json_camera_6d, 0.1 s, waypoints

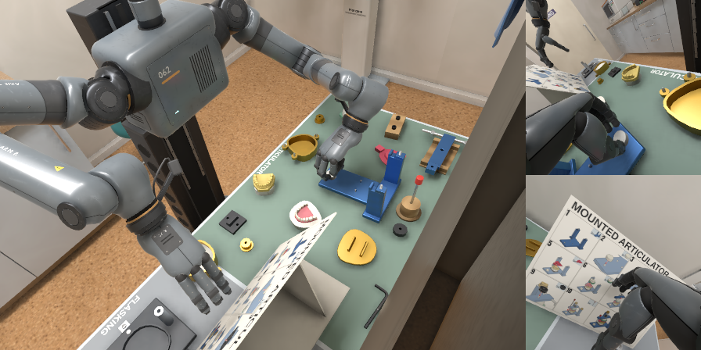R -113 176 628, 13 65 75, 68 49 -54, 96, tips 17 -13 122, 29 106 123, 6 107 125, -18 107 121. L 185 -16 944, 11 67 74, 78 -52 35, 25, tips 17 -25 124, 25 -66 124, 6 -67 124, -13 -40 67. Base. Camera 766, -14 -65 -75
{"right": {"position": [-0.113, 0.176, 0.628], "rotation": [0.718, -0.585, 0.378, 0.684, 0.489, -0.541], "gripper": 0.096, "thumb": [0.017, -0.013, 0.122], "index": [0.029, 0.106, 0.123], "middle": [0.006, 0.107, 0.125], "ring": [-0.018, 0.107, 0.121]}, "left": {"position": [0.185, -0.016, 0.944], "rotation": [-0.620, -0.533, 0.575, 0.776, -0.522, 0.353], "gripper": 0.025, "thumb": [0.017, -0.025, 0.124], "index": [0.025, -0.066, 0.124], "middle": [0.006, -0.067, 0.124], "ring": [-0.013, -0.040, 0.067]}, "base": [0.000, 0.000, 0.000]}

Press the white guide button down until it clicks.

{"right": {"position": [-0.114, 0.174, 0.628], "rotation": [0.716, -0.587, 0.379, 0.686, 0.486, -0.542], "gripper": 0.096, "thumb": [0.017, -0.013, 0.122], "index": [0.029, 0.106, 0.124], "middle": [0.006, 0.107, 0.125], "ring": [-0.018, 0.107, 0.121]}, "left": {"position": [0.184, -0.021, 0.939], "rotation": [-0.619, -0.532, 0.577, 0.777, -0.520, 0.354], "gripper": 0.036, "thumb": [0.018, -0.017, 0.123], "index": [0.026, -0.070, 0.124], "middle": [0.006, -0.070, 0.124], "ring": [-0.013, -0.040, 0.067]}, "base": [0.000, 0.000, 0.001]}
